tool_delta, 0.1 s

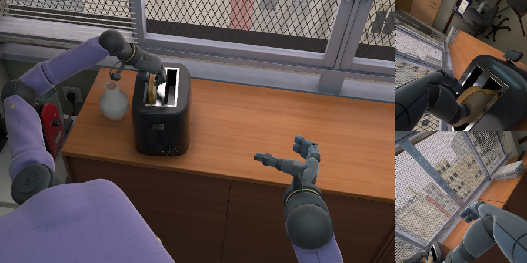R 174 688 572, -55 25 80, 84 21 51, 83, tips 17 -11 104, 26 92 107, 7 92 107. L -119 948 1067, 1 95 33, -100 1 0, 9, tips 17 -26 106, 26 -51 107, 7 -51 107. Camera 1176, 1 74 67, 100 -2 0

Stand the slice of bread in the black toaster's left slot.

R500500500 L500500500500500500512t500504500i500492500m500492500
